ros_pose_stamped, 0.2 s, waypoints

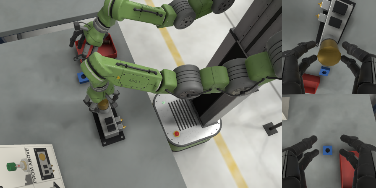R 650 -168 197, 64 1 -77, 2 -100 1, 50, tips 18 -33 146, 18 33 147, -18 33 146, -18 -32 146. L 612 40 134, 0 1 -100, 95 32 0, 57, tips 18 36 146, 18 -37 146, -18 -36 146, -18 36 146. Base. Camera 652 389 966, -21 -37 -91, -94 33 9
right_pose: {position: {x: 0.6501, y: -0.1680, z: 0.1975}, orientation: {x: -0.940, y: -0.011, z: -0.341, w: 0.001}}
right_gripper: {position: 0.0501}
right_thumb: {thumb_x: 0.0184, thumb_y: -0.0329, thumb_z: 0.1464}
right_index: {index_x: 0.0184, index_y: 0.0332, index_z: 0.1467}
right_middle: {middle_x: -0.0184, middle_y: 0.0325, middle_z: 0.1464}
right_ring: {ring_x: -0.0184, ring_y: -0.0325, ring_z: 0.1464}
left_pose: {position: {x: 0.6124, y: 0.0401, z: 0.1339}, orientation: {x: -0.585, y: -0.811, z: -0.003, w: 0.001}}
left_gripper: {position: 0.0565}
left_thumb: {thumb_x: 0.0184, thumb_y: 0.0358, thumb_z: 0.1462}
left_index: {index_x: 0.0184, index_y: -0.0367, index_z: 0.1463}
left_middle: {middle_x: -0.0184, middle_y: -0.0362, middle_z: 0.1460}
left_ring: {ring_x: -0.0184, ring_y: 0.0365, ring_z: 0.1460}
base: {forward: 0.0000, left: 0.0000, turn_left: 0.000}

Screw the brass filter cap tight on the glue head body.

right_pose: {position: {x: 0.6498, y: -0.1681, z: 0.1976}, orientation: {x: -0.940, y: -0.011, z: -0.342, w: 0.002}}
right_gripper: {position: 0.0497}
right_thumb: {thumb_x: 0.0184, thumb_y: -0.0329, thumb_z: 0.1463}
right_index: {index_x: 0.0184, index_y: 0.0333, index_z: 0.1467}
right_middle: {middle_x: -0.0184, middle_y: 0.0322, middle_z: 0.1461}
right_ring: {ring_x: -0.0184, ring_y: -0.0322, ring_z: 0.1460}
left_pose: {position: {x: 0.6128, y: 0.0401, z: 0.1338}, orientation: {x: -0.371, y: -0.929, z: -0.003, w: 0.000}}
left_gripper: {position: 0.0564}
left_thumb: {thumb_x: 0.0185, thumb_y: 0.0360, thumb_z: 0.1462}
left_middle: {middle_x: -0.0184, middle_y: -0.0362, middle_z: 0.1470}
left_ring: {ring_x: -0.0184, ring_y: 0.0357, ring_z: 0.1469}
base: {forward: 0.0001, left: 0.0000, turn_left: 0.000}
